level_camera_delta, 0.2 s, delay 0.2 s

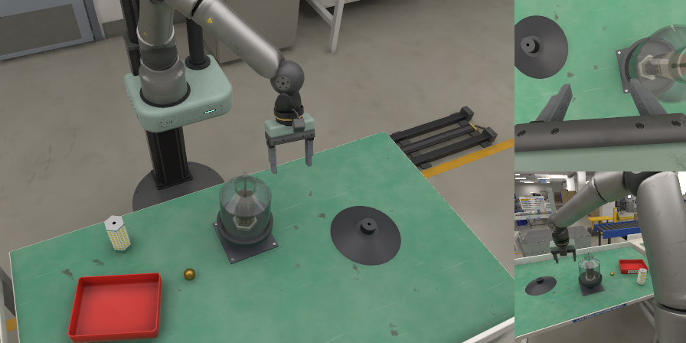R 104 857 760, 10 94 -33, -96 0 -29, 80. Camera 1087, 2 76 65, 100 -2 0

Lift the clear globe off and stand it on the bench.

R415465482502511501500
